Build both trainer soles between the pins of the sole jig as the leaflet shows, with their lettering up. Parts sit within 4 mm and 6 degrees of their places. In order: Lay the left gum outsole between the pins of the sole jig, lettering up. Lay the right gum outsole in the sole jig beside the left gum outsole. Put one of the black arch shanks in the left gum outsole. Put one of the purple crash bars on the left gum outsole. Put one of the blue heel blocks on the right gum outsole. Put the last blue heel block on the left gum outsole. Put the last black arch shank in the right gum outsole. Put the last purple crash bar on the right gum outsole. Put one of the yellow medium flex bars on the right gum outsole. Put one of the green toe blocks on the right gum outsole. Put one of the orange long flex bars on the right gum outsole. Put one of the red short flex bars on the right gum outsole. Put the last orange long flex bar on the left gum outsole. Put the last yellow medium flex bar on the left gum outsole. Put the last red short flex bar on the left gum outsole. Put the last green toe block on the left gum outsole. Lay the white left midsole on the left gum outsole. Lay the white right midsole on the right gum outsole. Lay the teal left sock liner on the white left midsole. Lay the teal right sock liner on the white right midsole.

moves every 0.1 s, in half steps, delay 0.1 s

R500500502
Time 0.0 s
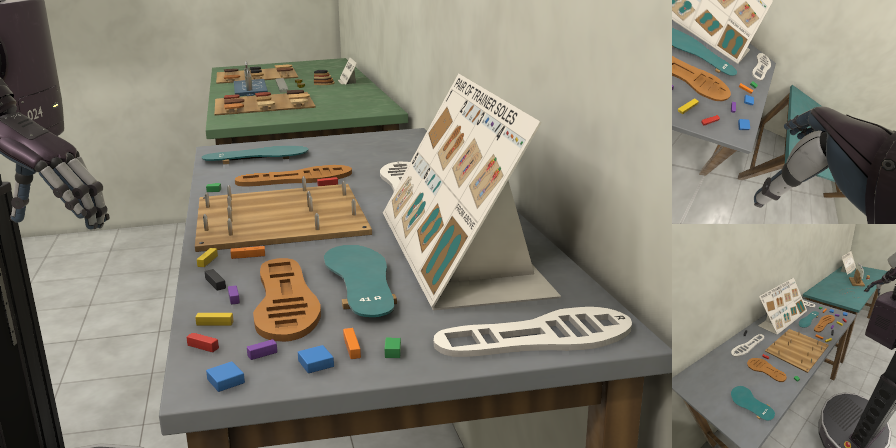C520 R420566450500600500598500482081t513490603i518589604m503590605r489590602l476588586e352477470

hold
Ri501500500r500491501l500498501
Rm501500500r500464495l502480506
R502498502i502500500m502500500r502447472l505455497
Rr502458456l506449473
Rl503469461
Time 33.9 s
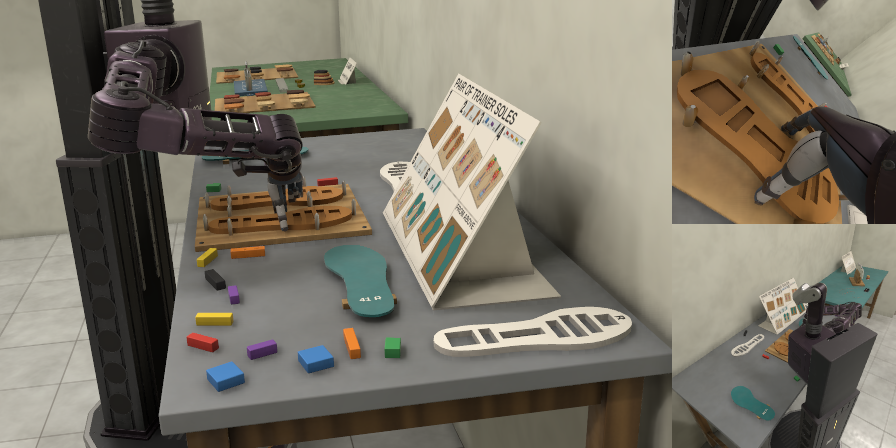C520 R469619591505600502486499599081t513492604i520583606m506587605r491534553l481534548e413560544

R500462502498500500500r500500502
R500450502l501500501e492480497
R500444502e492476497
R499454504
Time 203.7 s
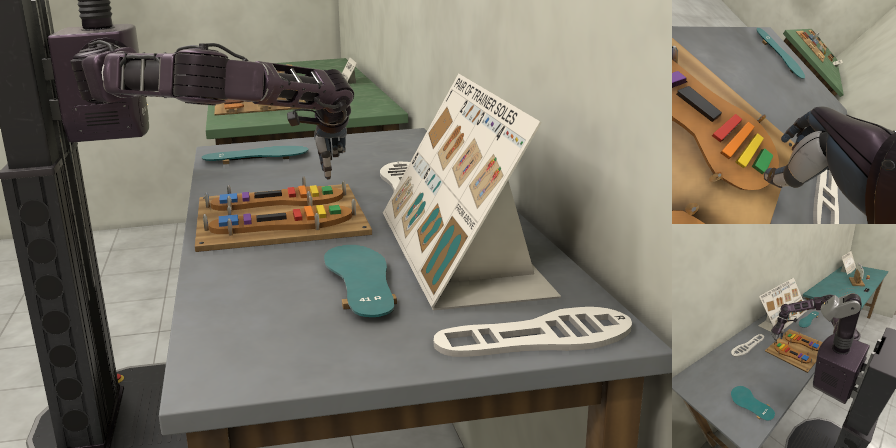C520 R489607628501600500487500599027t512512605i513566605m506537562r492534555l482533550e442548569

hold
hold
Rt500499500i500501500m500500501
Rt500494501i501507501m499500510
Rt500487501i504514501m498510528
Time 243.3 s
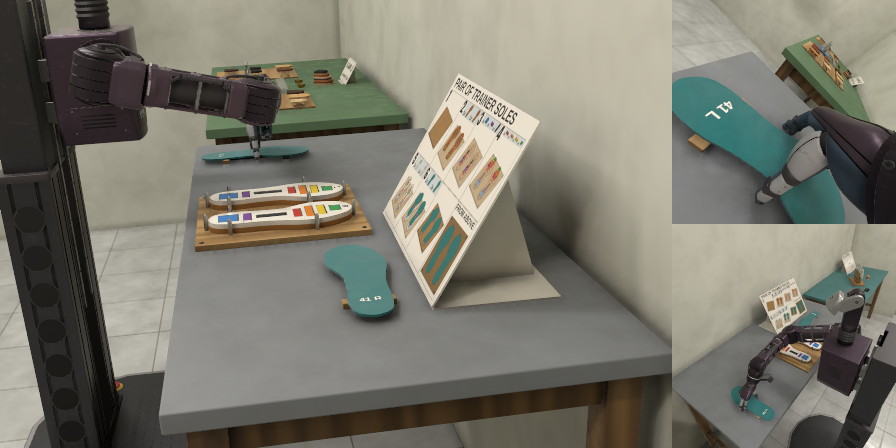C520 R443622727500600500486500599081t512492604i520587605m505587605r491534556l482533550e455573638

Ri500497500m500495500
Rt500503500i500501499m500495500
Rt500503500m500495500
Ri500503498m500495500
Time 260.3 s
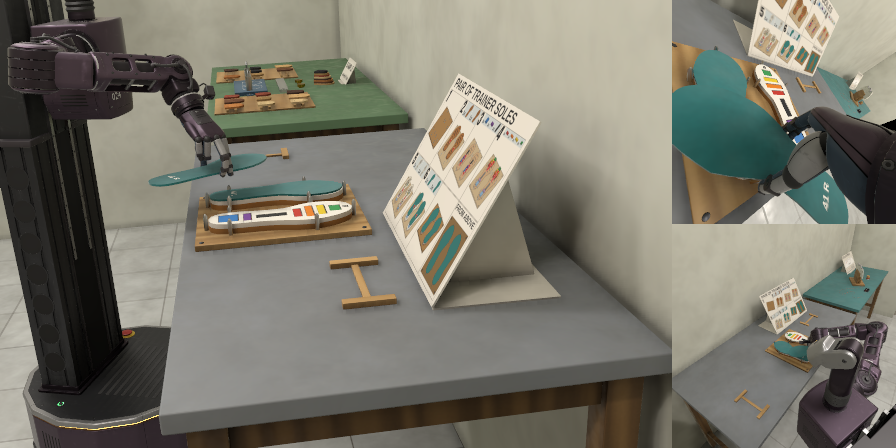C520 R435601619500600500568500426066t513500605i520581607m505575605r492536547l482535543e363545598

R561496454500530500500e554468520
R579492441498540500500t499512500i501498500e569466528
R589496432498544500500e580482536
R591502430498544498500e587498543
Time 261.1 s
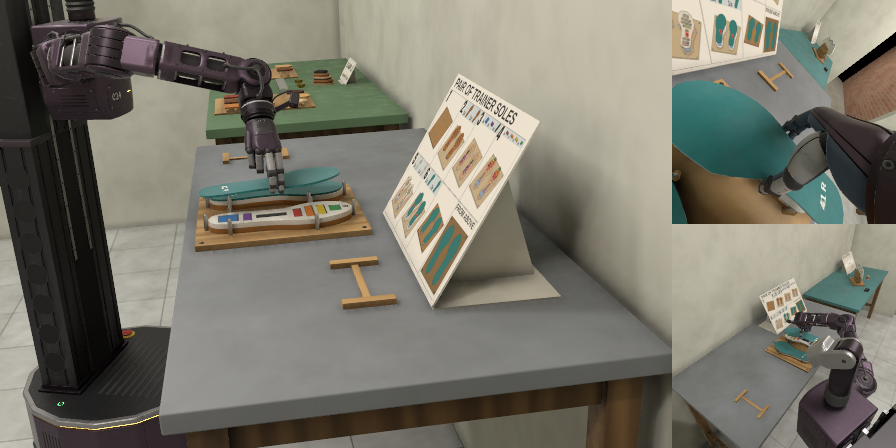C520 R467603593500600501519501402066t513500604i520580607m505575605r492536547l482535543e394542614

R509522491498508500500
hold
hold
R500498502
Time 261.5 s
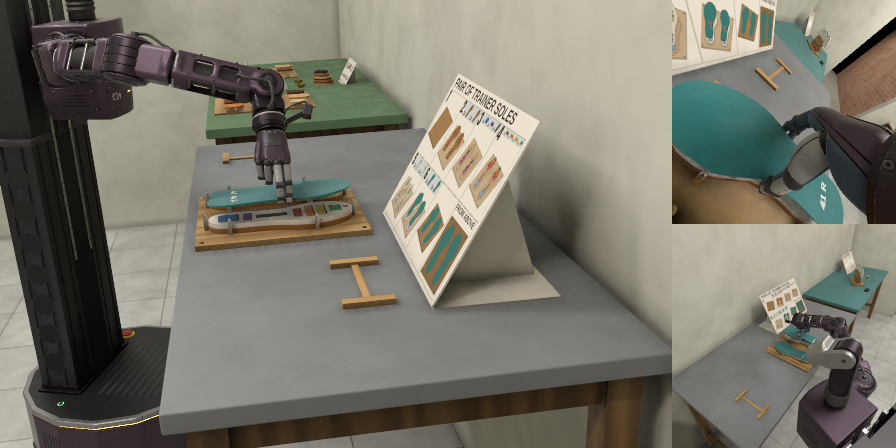C520 R470607591500600500514500401066t512500604i520580607m505575605r492536547l482535543e400547618

hold
hold
R498498502
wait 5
R498496502t500512501i499499500
hold
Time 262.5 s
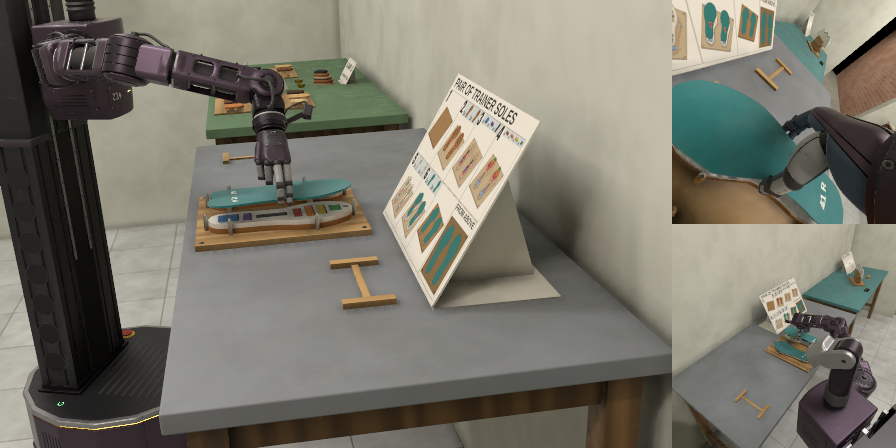C520 R470607591500600500514500401066t513500604i520580607m505575605r492536547l482535543e400547618

hold
hold
R498514498501502504500
R497530495501502510500
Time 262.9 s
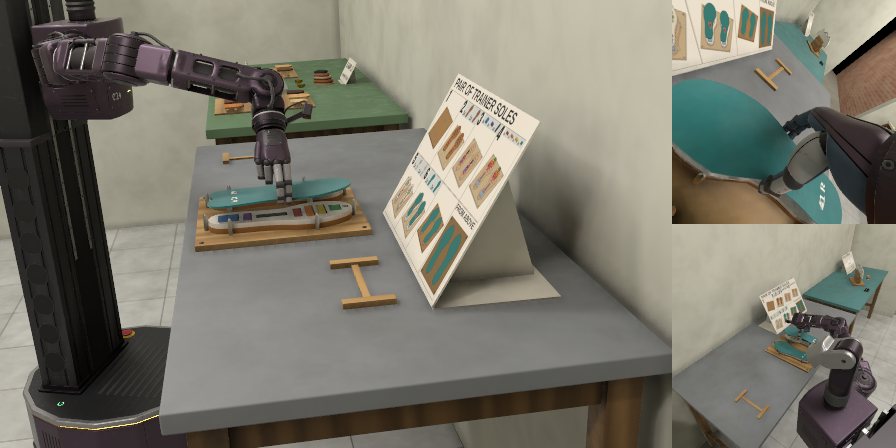C520 R470607591499600500514500401066t513500605i520580606m505575605r492536547l482535543e400547618

R498532498
R498524502
R498516502
R498512502
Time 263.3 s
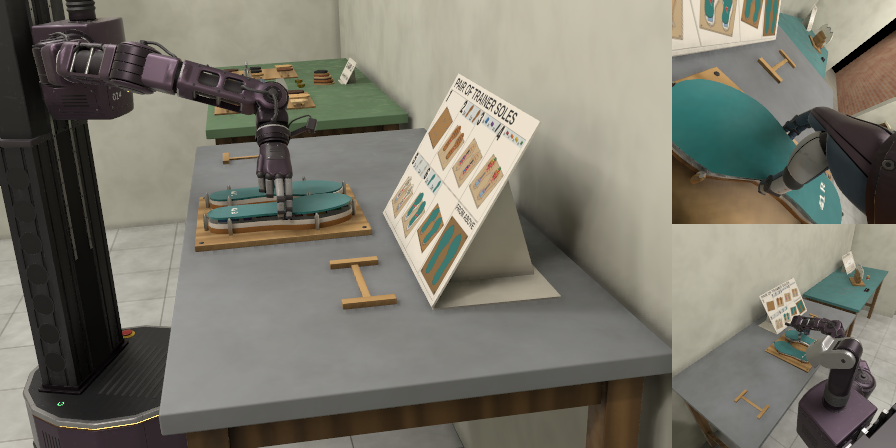C520 R469614590495600500513501401066t513500605i520580606m505575605r492536547l482535543e402551620

R500508502
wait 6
Rt500506501m500495500
Rt500499500i500499500m500499500
Rt500498500i500502500m500502500
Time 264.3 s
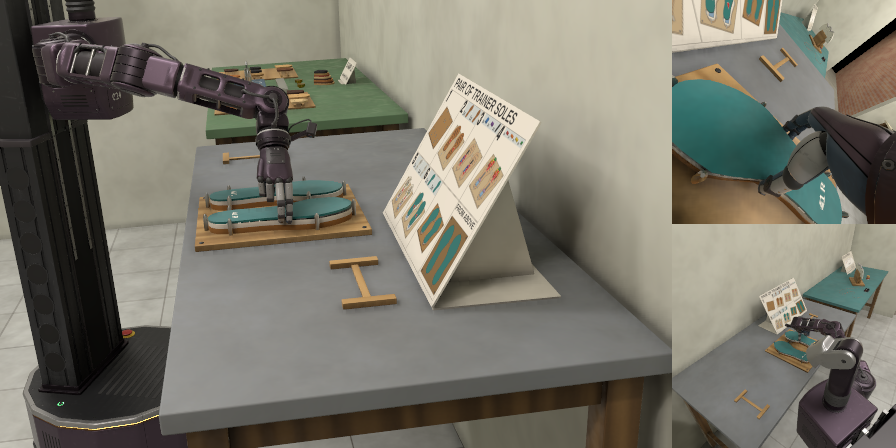C520 R470615590495600500513501401067t513499605i520580606m505576605r492536547l482535543e403552621

Rt500496500i500504500m500504500
Rt500495500i500506499m500511500r500500501l500500501
Rr500497503l500500503
Ri500501500m500506500r500498505l500499503
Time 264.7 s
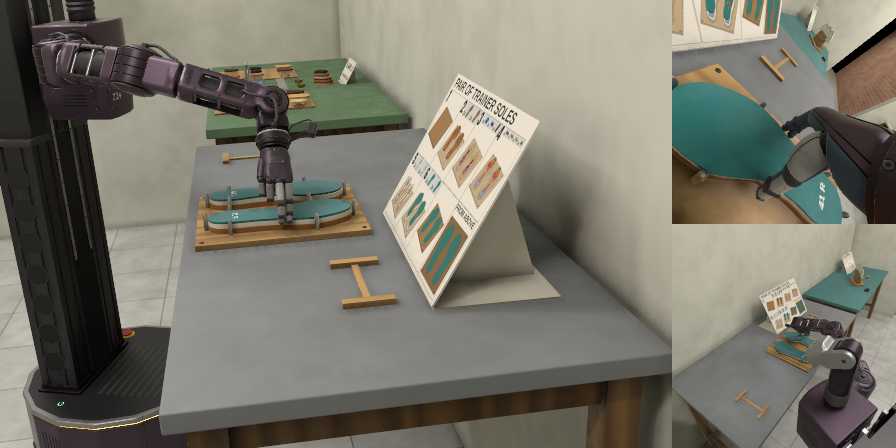C520 R470616590495600500513501401078t513494604i520585606m505584605r492536548l482535543e403552621

Ri500501500m500501500r500499503l501498505
R498494502r500500502l501498503
R498486502r500500502l501499502
R498470502t500497499i500503499m500503500l500500502
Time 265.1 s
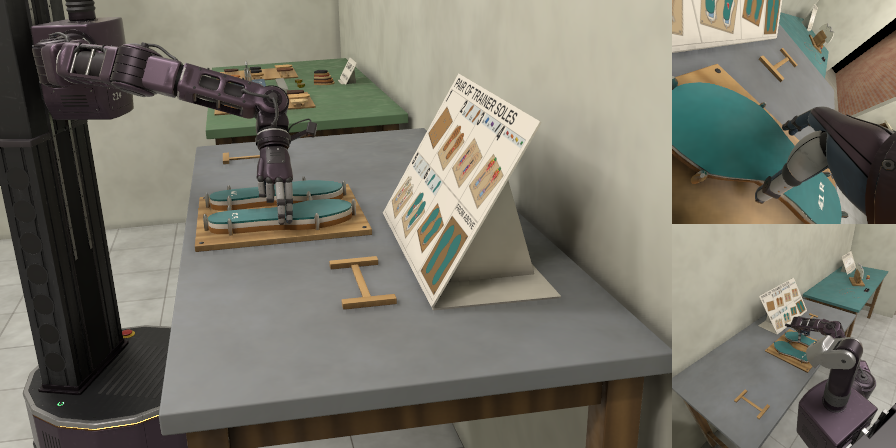C520 R470615590495600500513501401081t513492604i520586605m505587605r492534552l482533548e403552621

R498452502r500500502
R492434485498500500500r500500502
R484420457e482462485
R477418436r500500501e478462485
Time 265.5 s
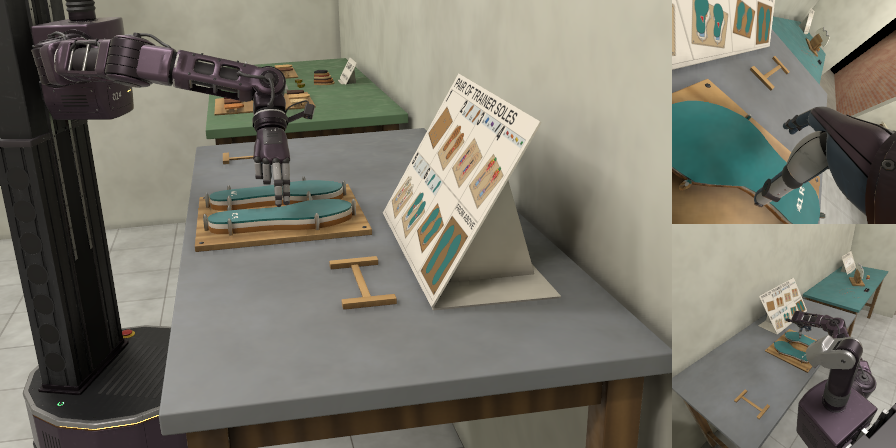C520 R469604587495600499513500401081t512490603i520588605m506590605r492534554l482533550e401547619

R471424419r500500501
R468430413
R468434415
R472440425
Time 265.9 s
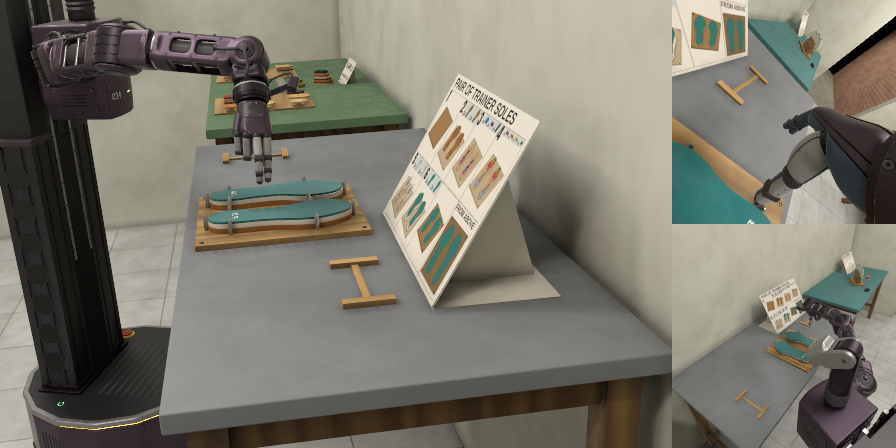C520 R463588570495600500513501401081t512490603i520589605m506590605r492534555l482533550e397541616

R478452442
R487468464
R494486485
hold
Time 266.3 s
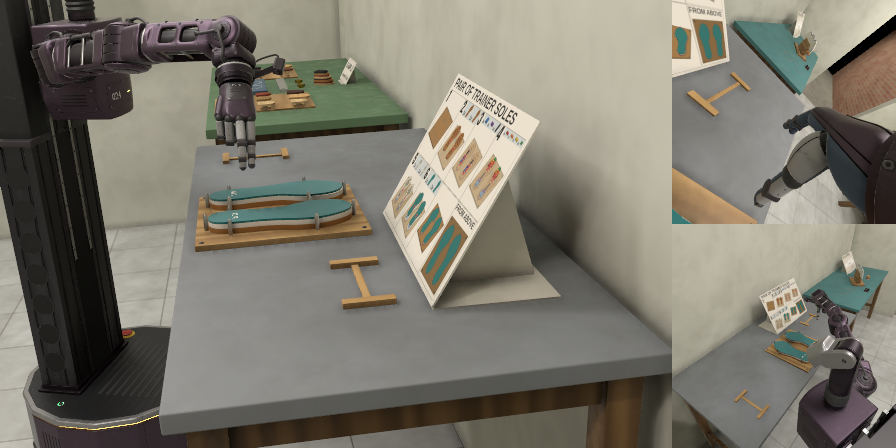C520 R459580558495600500513501401081t512490603i520589605m506590605r492534555l482533550e400541619

hold
hold
R497498504
hold
hold
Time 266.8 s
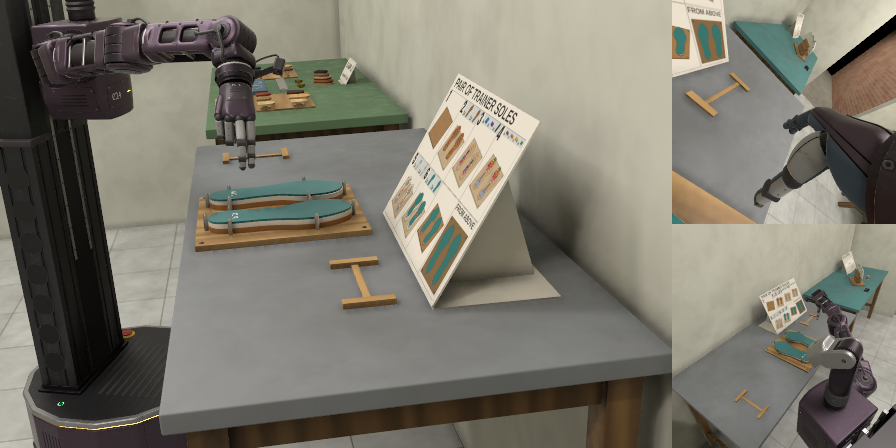C520 R459580558495600499513500401081t512490603i520589605m506590605r492534555l482533550e400541620

hold
hold
hold
hold
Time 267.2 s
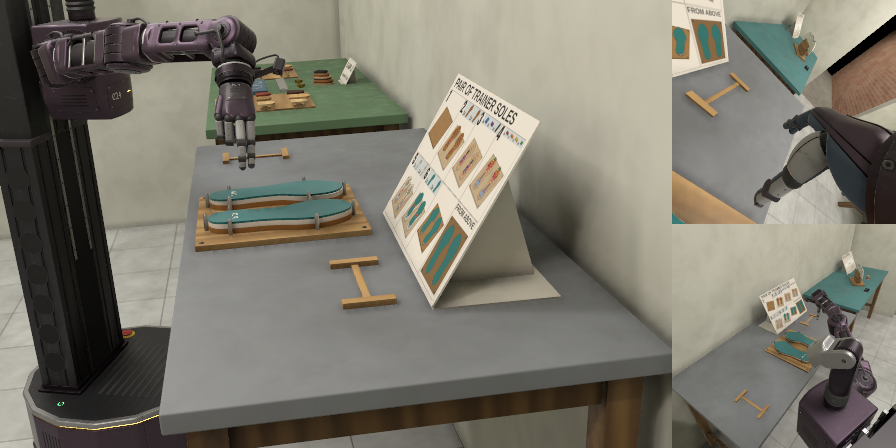C520 R459580558495600499513500401081t512490603i520589605m506590605r492534555l482533550e400541619

hold
hold
hold
hold
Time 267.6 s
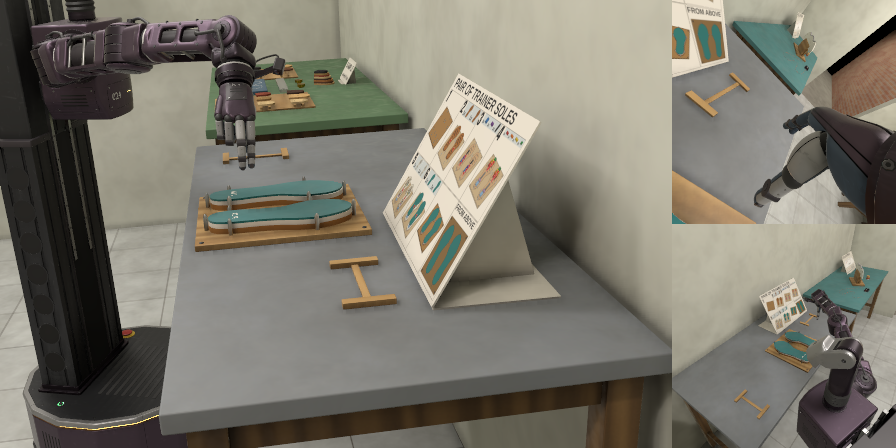C520 R459580558495600499513500401081t512490603i520589605m506590605r492534555l482533550e400541619

done
